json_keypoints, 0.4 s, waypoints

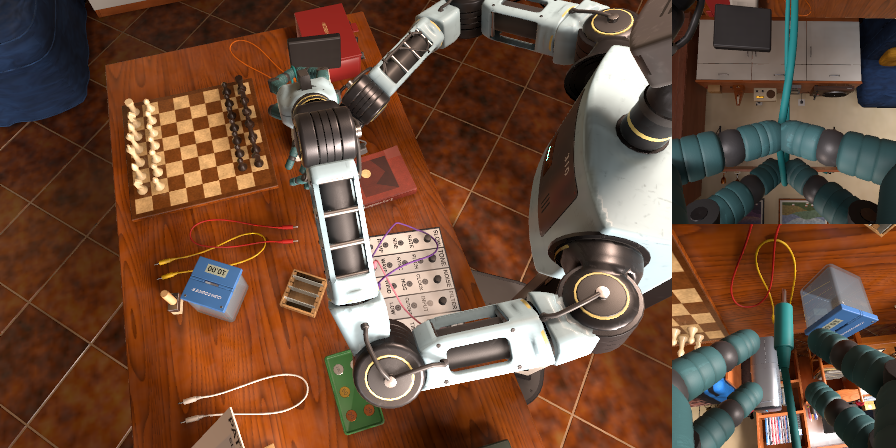R 570 0 1017, 52 40 -75, -51 86 11, 27, tips 18 -21 131, 19 21 131, -19 21 131, -19 -22 131. L 550 -8 1283, 44 -74 -50, 86 51 0, 0, tips 19 4 110, 19 -7 110, -19 -7 129, -19 7 129. Base. Camera 334 486 1874, 14 -41 -90, -96 -27 -2
{"right": {"points": [507.2, -48.1, 1108.1, 581.3, -20.0, 1015.0, 557.8, 19.9, 1020.0], "thumb": [18.4, -21.3, 130.8], "index": [18.6, 21.5, 130.8], "middle": [-18.6, 21.2, 130.7], "ring": [-18.6, -21.6, 130.9]}, "left": {"points": [496.7, 80.6, 1343.1, 558.5, -3.1, 1282.5, 541.3, -13.4, 1282.5], "thumb": [18.6, 3.5, 110.1], "index": [18.6, -6.7, 109.9], "middle": [-18.6, -6.6, 129.2], "ring": [-18.6, 6.9, 129.3]}, "base": [0.0, 0.0, 0.000]}

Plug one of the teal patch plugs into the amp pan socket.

{"right": {"points": [506.9, -49.6, 1107.4, 578.0, -16.3, 1015.0, 560.5, 13.3, 1018.7], "thumb": [18.4, -14.5, 130.8], "index": [18.6, 15.0, 130.8], "middle": [-18.6, 14.7, 130.7], "ring": [-18.6, -15.1, 130.8]}, "left": {"points": [496.9, 81.0, 1343.0, 558.6, -2.8, 1282.5, 541.5, -13.1, 1282.5], "thumb": [18.6, -11.2, 97.0], "index": [18.6, 14.6, 87.3], "middle": [-18.6, -2.8, 127.7], "ring": [-18.6, 2.8, 127.6]}, "base": [0.2, 0.1, 0.000]}
